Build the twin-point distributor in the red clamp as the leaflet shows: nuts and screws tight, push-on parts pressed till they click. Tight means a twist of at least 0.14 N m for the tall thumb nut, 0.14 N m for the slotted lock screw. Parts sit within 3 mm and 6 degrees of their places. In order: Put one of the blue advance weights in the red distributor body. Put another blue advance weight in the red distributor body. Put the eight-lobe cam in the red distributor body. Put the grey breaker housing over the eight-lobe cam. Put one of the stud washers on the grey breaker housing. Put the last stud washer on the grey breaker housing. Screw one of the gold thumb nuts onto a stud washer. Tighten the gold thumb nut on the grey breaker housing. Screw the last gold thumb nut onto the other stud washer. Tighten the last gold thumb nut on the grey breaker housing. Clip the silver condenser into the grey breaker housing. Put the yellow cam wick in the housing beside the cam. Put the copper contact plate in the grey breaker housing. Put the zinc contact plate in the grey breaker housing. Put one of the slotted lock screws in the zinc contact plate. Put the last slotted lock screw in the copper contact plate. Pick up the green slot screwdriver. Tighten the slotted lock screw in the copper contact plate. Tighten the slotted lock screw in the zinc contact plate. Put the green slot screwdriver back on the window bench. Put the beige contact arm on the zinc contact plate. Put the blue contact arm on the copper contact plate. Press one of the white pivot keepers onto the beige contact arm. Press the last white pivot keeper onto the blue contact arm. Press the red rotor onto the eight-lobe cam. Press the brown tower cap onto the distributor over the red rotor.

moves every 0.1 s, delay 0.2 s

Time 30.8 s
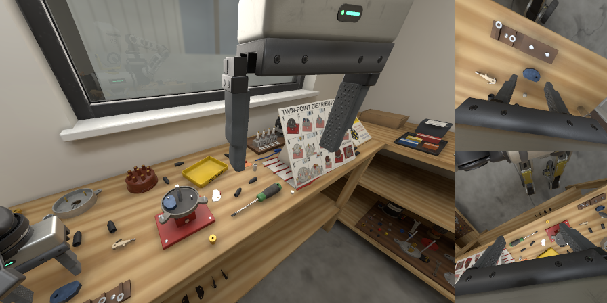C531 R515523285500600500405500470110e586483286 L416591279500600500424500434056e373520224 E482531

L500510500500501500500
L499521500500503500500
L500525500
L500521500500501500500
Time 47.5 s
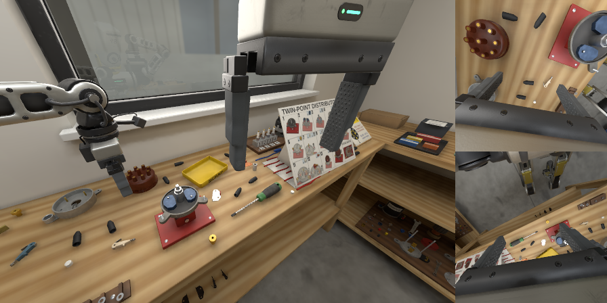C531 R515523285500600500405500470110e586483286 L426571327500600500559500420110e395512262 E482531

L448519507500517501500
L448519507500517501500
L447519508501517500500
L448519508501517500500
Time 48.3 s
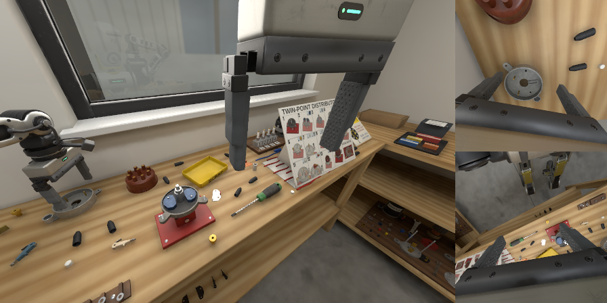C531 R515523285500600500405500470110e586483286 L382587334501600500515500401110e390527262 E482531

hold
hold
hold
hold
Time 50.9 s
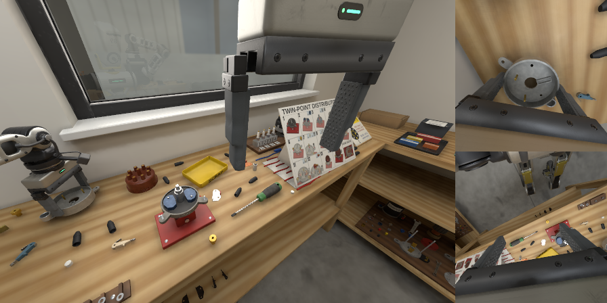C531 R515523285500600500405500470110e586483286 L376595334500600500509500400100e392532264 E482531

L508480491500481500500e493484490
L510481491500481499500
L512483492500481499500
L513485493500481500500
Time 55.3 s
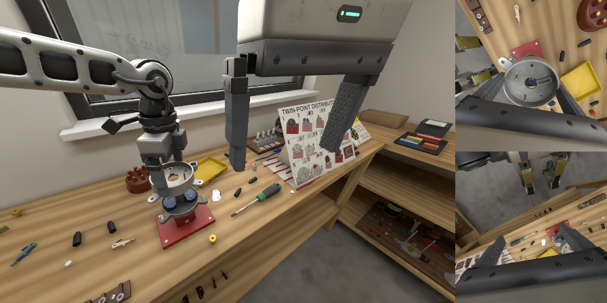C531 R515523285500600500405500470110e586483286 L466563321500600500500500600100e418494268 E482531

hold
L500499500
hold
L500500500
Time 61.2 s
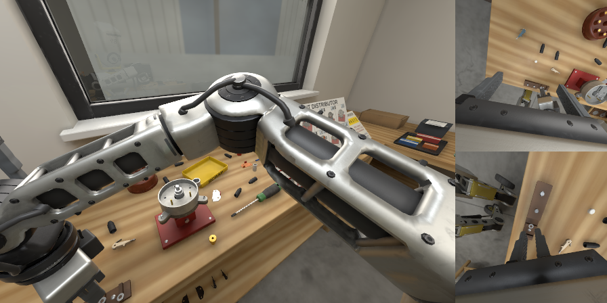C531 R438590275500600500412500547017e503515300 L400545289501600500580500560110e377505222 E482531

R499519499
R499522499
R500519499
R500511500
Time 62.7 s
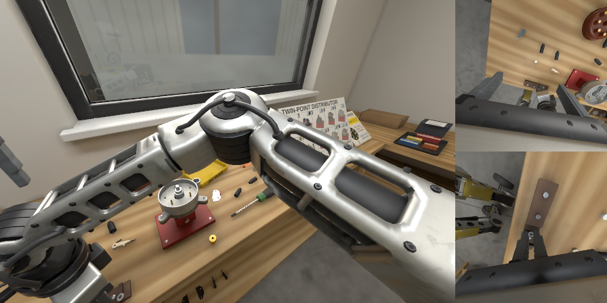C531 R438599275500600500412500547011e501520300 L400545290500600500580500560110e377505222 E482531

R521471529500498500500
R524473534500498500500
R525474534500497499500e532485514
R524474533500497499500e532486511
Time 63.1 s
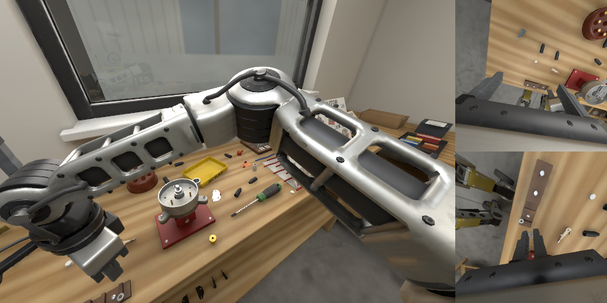C531 R445587284500600500411499545011e510514304 L400545290501600500580500560110e377505222 E482531

R523476533500497500500e531489510
R521481529500497500500
R518486524500497499500
R513496518
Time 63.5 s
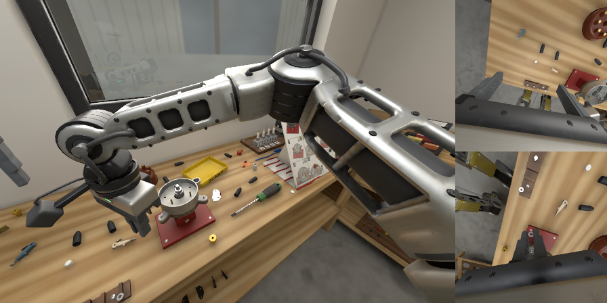C531 R455576299499600500409499541011e524508310 L400545290501600500580500560110e377505222 E482531

R509504514
R506506507
hold
R500500500
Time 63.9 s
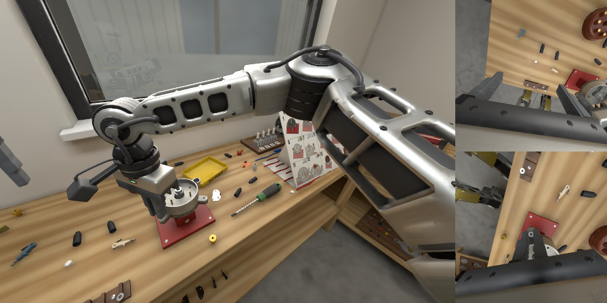C531 R460575306501600500408501539011e531508312 L400545290500600500580500560110e377505222 E482531

hold
hold
R499502501
R499504501
R500507501
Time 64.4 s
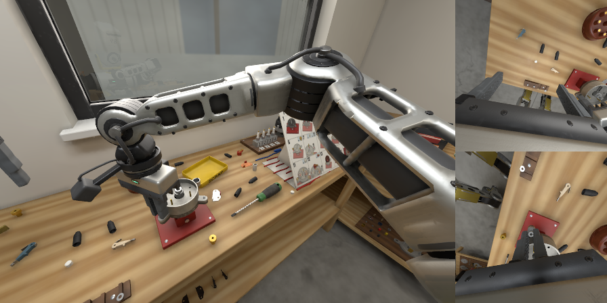C531 R460575306501600500408500539011e531508312 L400545290500600500580500560110e377505222 E482531

R500509500
hold
R500503500
R500500500500500501500
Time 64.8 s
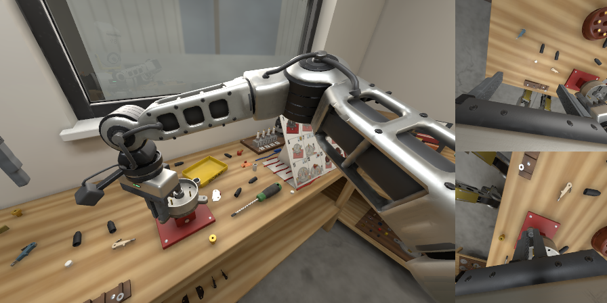C531 R460578306501600500408500539011e531509313 L400545290500600500580500560110e377505222 E482531

hold
hold
R500500500500500500510
R500500500500500500508
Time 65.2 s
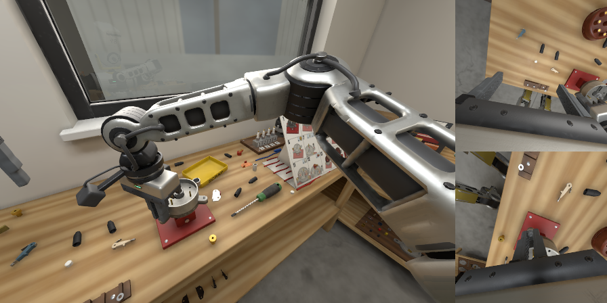C531 R460578306500600500408500539011e531510313 L400545290500600500580500560110e377505222 E482531

hold
hold
R500498500
R500485500
R499475497500499500500
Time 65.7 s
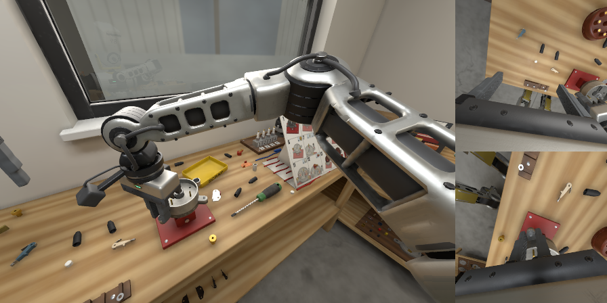C531 R460578306500600500408500539019e531510313 L400545290500600500580500560110e377505222 E482531

R492486485500494500500
R485507472500488500500
R481522463500485499500
R480527461500484500500
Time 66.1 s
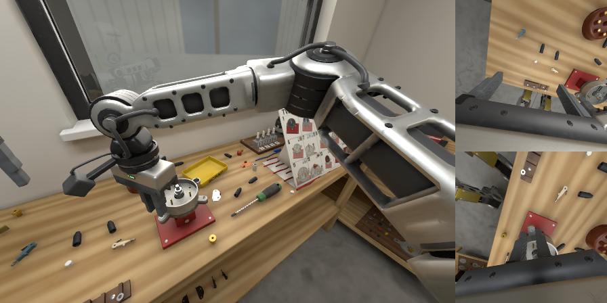C531 R459572304499600500407499536019e530507312 L400545290500600500580500560110e377505222 E482531

R481528460500483500500e469511490
R481527462500483500500e469512488
R483524467500486500500e473511488
R487518475500490501500
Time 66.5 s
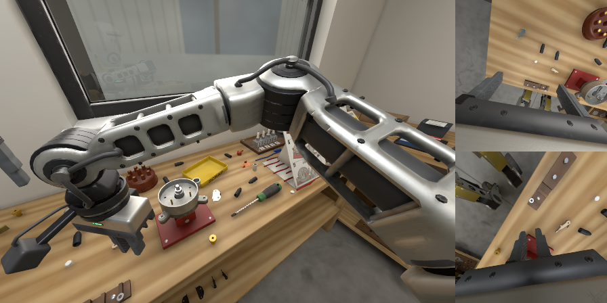C531 R451582288500600500401500513019e518511308 L400545290500600500580500560110e377505222 E482531

R493510486500494501500
hold
hold
hold
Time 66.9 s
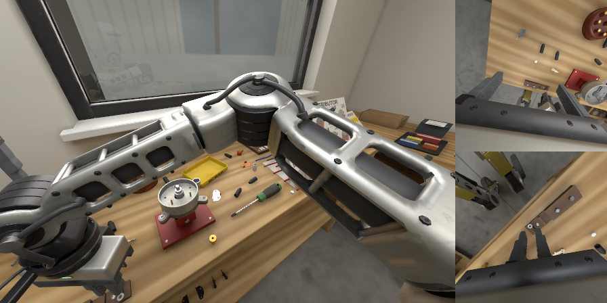C531 R445590277500600500400500497019e509515304 L400545290500600500580500560110e377505223 E482531

hold
R500501500500495500500
R501504501500489500500
R501506501499485500500
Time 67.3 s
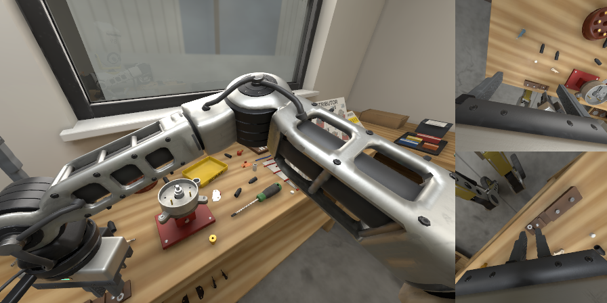C531 R445590277500600500400500496019e509515304 L400545290500600500580500560110e377505222 E482531

R501507501499482499500
R501507500500481499500
R501507500500481500500
R501506500500482500500
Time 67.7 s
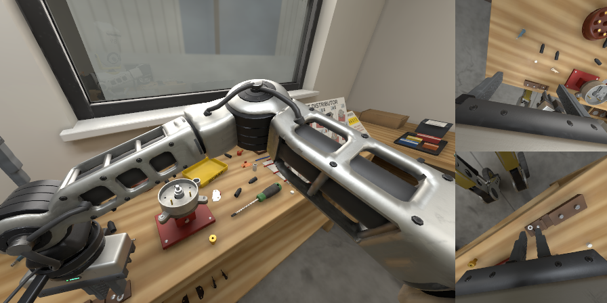C531 R446592277500600499403500476019e509518305 L400545290500600500580500560110e377505222 E482531

R501507501500484500500
R500513500500489500500
R500517500500495500500
R500512500
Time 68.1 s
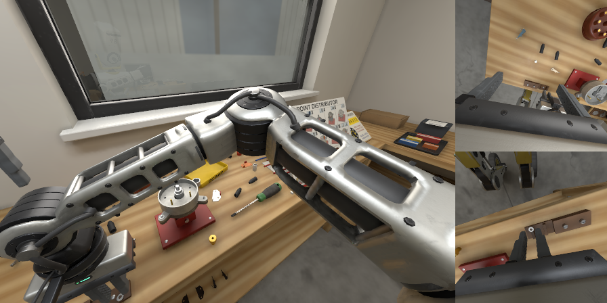C531 R446595277500600500412500452019e509521306 L400545290500600500580500560110e377505222 E482531

hold
R501500500500500500500
R501500500500500500482
R500500500
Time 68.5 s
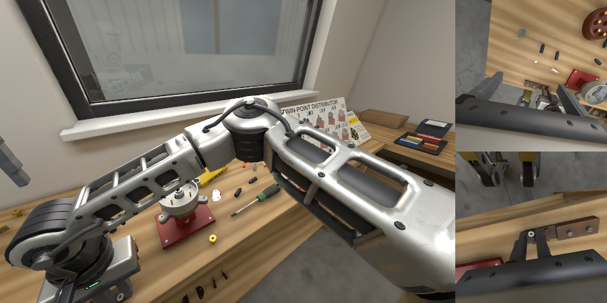C531 R446600277500600500415500448019e508523306 L400545290500600500580500560110e377505222 E482531

hold
hold
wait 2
R501488502500502500500
R504476504500505500500
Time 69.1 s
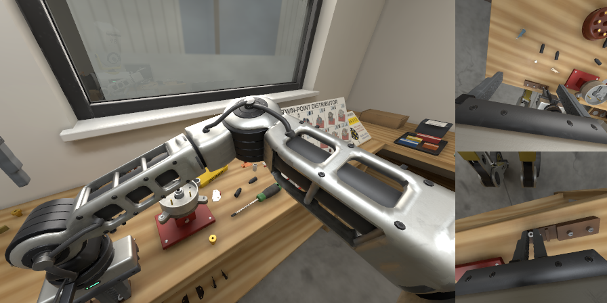C531 R446600277500600500415500448010e508523306 L400545290500600500580500560110e377505222 E482531

R507475509500512500500
R510481511500517500500
R511484513500519500500
R512484514500519500500
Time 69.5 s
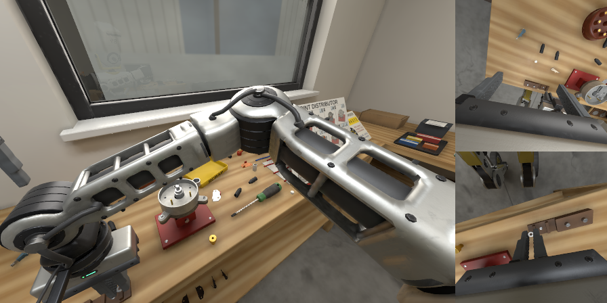C531 R448593279500600500411500455010e511519307 L400545290500600500580500560110e377505223 E482531

R512484514500520500500
R512484514500520500500e516485503
R512484514500519499500
R512485514500519499500
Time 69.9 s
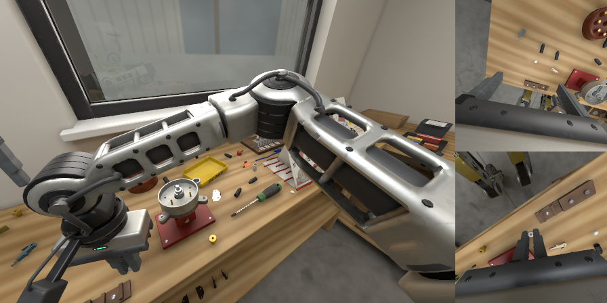C531 R453586285500600500402500482010e518514310 L400545290500600500580500560110e377505222 E482531

R511485514500520500500
R511484513500520500500
R512484513500519500500
R512484514500519500500
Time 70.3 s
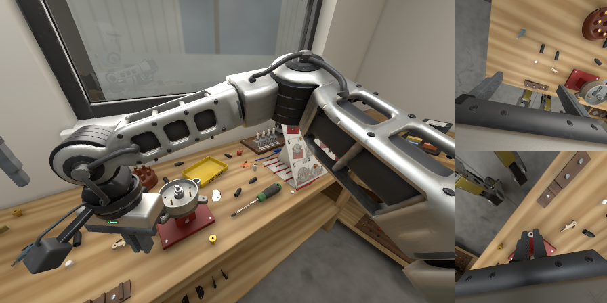C531 R458579291500600500401500512010e525509311 L400545290501600500580500560110e377505222 E482531

R512484514500519500500
R511485514500520499500
R511485514500520499500
R511485514500520500500
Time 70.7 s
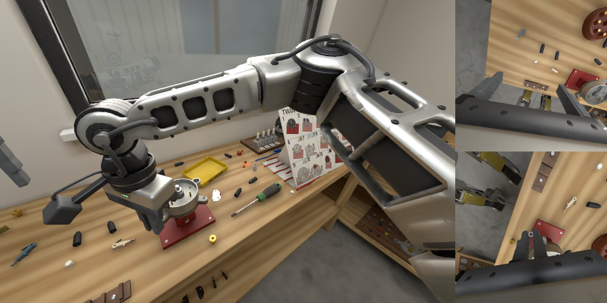C531 R463572296500600500408500539010e532504311 L400545290501600500580500560110e377505222 E482531

R510486512501519500500e514488496
R510487511500519500500e512488496
R511485513500519500500 L500500500
R513484515500519500500
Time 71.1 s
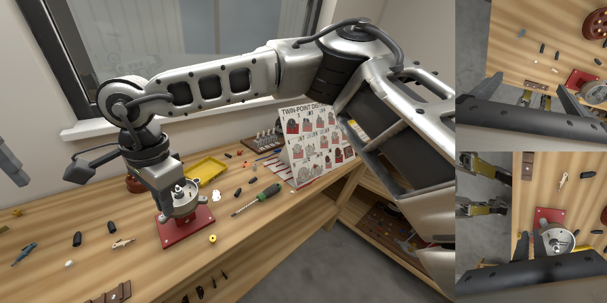C531 R467566302500600500423500564010e538500310 L400545290500600500580500560110e377505222 E482531

R515488517500520500500
R515494518500520499500
R513501516500519499500
R510507513500519500500
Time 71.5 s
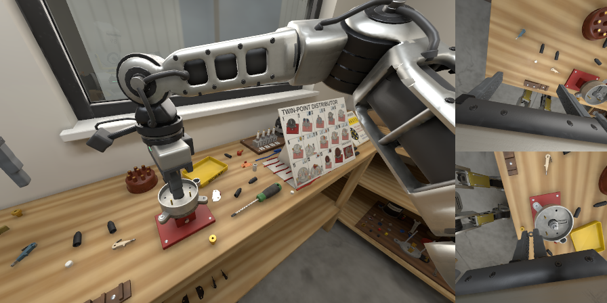C531 R473560308500600500445500583010e545497309 L400545290500600500580500560110e377505223 E482531

R509511511501519500500
R510514511501520500500
R510515512500520500500
R510515511500519500500e506501500
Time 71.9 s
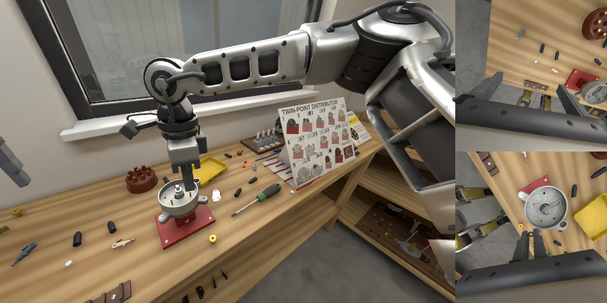C531 R478562314500600500471500596010e549497310 L400545290500600500580500560110e377505222 E482531

R508515509500517500500
R506514507500514500500
R505518506500508500500
R504521505
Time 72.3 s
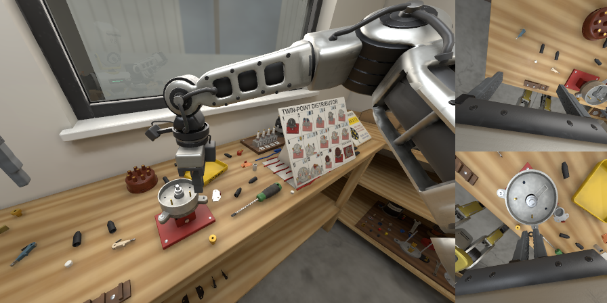C531 R482568318500600500498500600010e551498310 L400545290501600500580500560110e377505222 E482531

R503515503
R501505501
hold
hold
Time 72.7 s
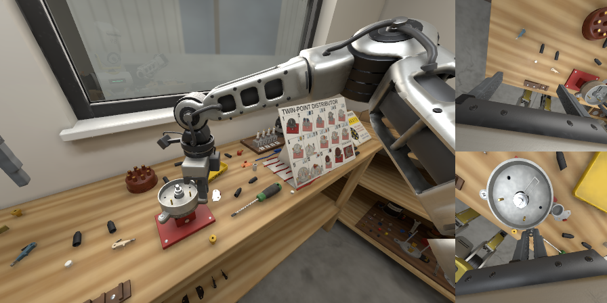C531 R484575321500600500506500600010e552501312 L400545290500600500580500560110e377505222 E482531

R499502500
R499504499
R499507499
R500508500
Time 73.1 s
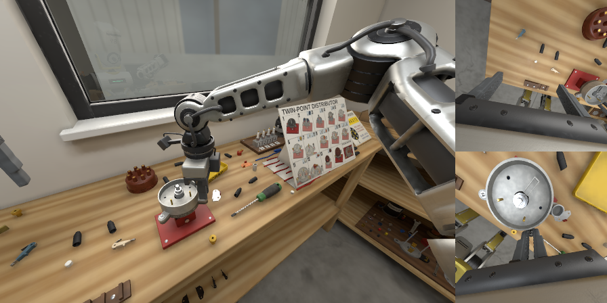C531 R483576321500600500505500600010e552501312 L400545290500600500580500560110e377505223 E482531

R500506500
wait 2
R500500500
R500495500
R500494500
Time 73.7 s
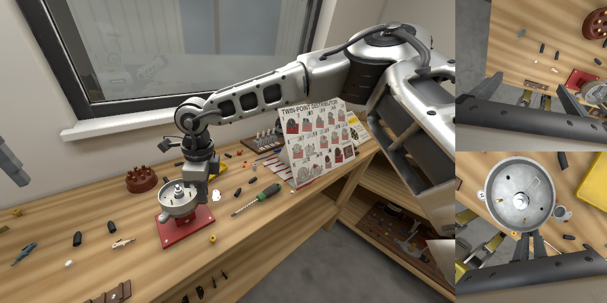C531 R483577321500600500506500600010e551502312 L400545290500600500580500560110e377505223 E482531

hold
R500499500
hold
hold
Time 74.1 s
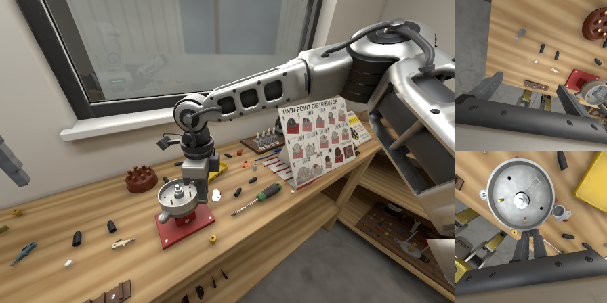C531 R483576320500600500505500600010e552501312 L400545290500600500580500560110e377505222 E482531

R501501500
R501502501500499500500
R501506501
R500508500
R500506500
hold
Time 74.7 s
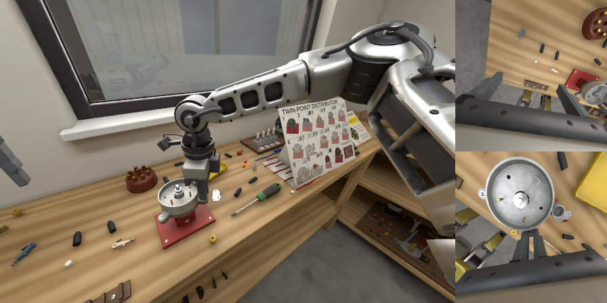C531 R483577321500600500505500600010e552501312 L400545290500600500580500560110e377505223 E482531

R500505500500500500500
hold
R500504500
R500499500
R500494500
R500493500
hold
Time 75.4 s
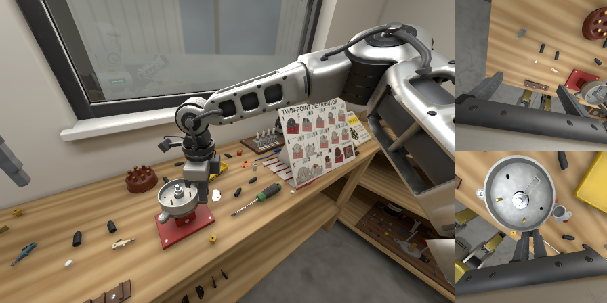C531 R483577321500600500505500600010e552502312 L400545290500600500580500560110e377505223 E482531

hold
hold
R499501500
R499503500
R499507500
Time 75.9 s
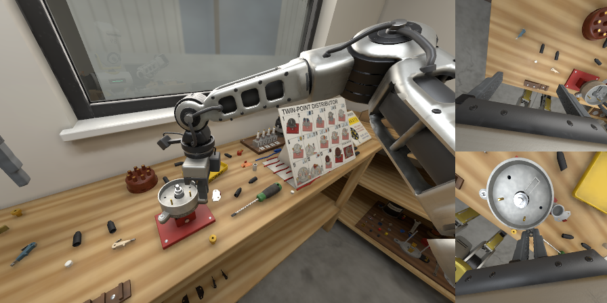C531 R483575321500600500505500600010e552501312 L400545290500600500580500560110e377505222 E482531

R500509499
R500506499
hold
hold
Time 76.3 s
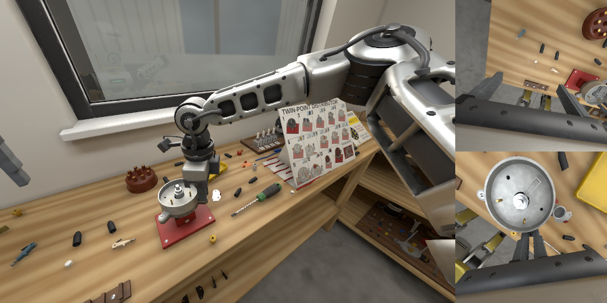C531 R483577321500600500505500600011e552502312 L400545290500600500580500560110e377505223 E482531

R501498500e500496498
R502493499
R501493500
hold
hold
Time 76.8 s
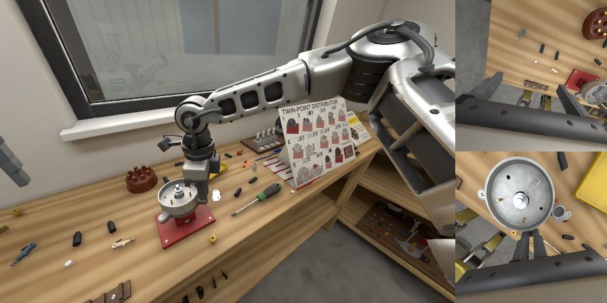C531 R483576320500600500505500600010e552501312 L400545290500600500580500560110e378505222 E482531

hold
R501501500
R501503500
R501507500
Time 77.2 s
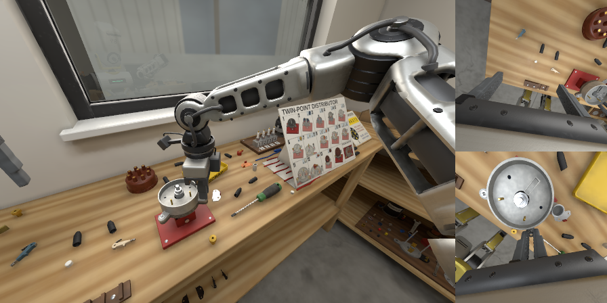C531 R483576320500600500505500600010e552500312 L400545290500600500580500560110e377505223 E482531

R500509500
R500506500
hold
hold
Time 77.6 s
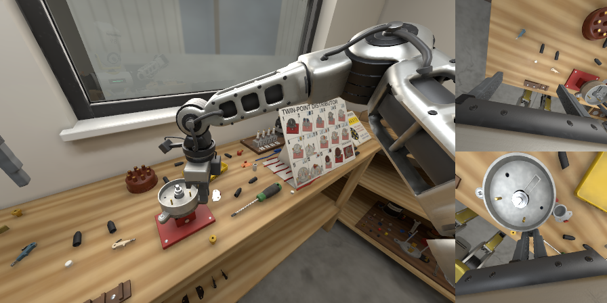C531 R484578320500600500505500600010e552501312 L400545290500600500580500560110e377505223 E482531

R500500500500500500510
R500500500500500500508
hold
hold
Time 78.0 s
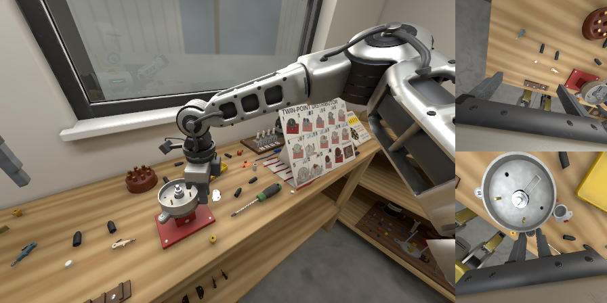C531 R484578320500600500505500600020e552502312 L400545290500600500580500560110e377505222 E482531

R500497500
R500484499
R502472496500500501514
R508481480500498506500
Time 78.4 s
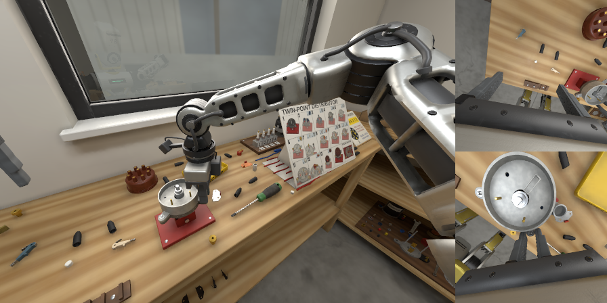C531 R484577320500600500505500600018e552501312 L400545290500600500580500560110e377505222 E482531

R513501466500497512500
R512523466500496515500e536507498
R507537475500496516500e529516502
R503541483499496514500e521522506
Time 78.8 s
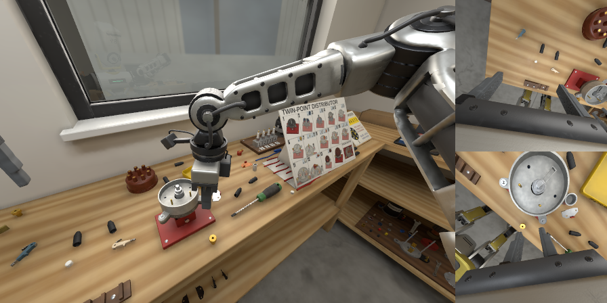C531 R487573311488599500502500600032e561499310 L400545290501600500580500560110e377505223 E482531

R502534489499497511500e515521506
R501520494500498507500e508511503
Re503504501
hold
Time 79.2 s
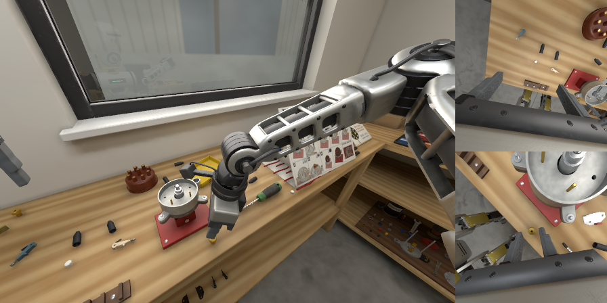C531 R489588304470595499497500600032e571506311 L400545290501600500580500560110e377505222 E482531

hold
R501511501
R501521501
R501525501
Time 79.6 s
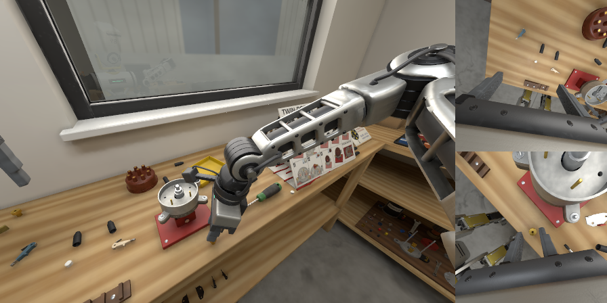C531 R489589304469595499496500600032e571507312 L400545290500600500580500560110e377505223 E482531

R500521501
R500512500
R500504500
hold
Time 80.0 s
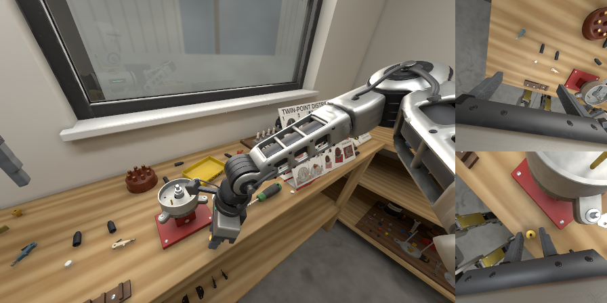C531 R489599304469595499496500600032e569512314 L400545290500600500580500560110e377505222 E482531

R500500500500500499468
hold
R500500500500500500500
hold
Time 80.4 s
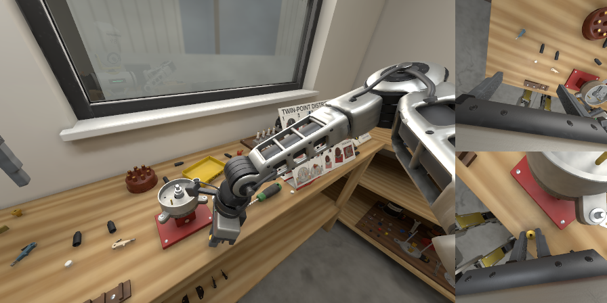C531 R489599304470595499496500600018e569512314 L400545290500600500580500560110e377505222 E482531

hold
hold
R499483501
R498466504500501500500e507482491
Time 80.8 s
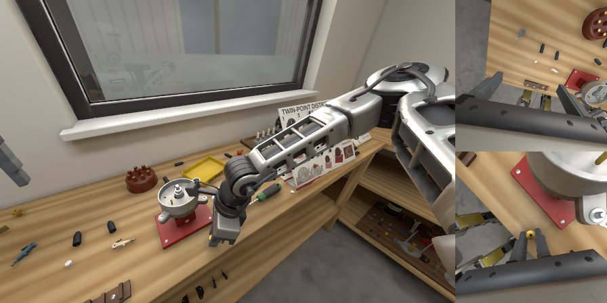C531 R489599304470595499496500600018e569512314 L400545290500600500580500560110e377505222 E482531

R497455509500503500500
R495451514500504500500
R492454522499504500500
R489463529499504500500
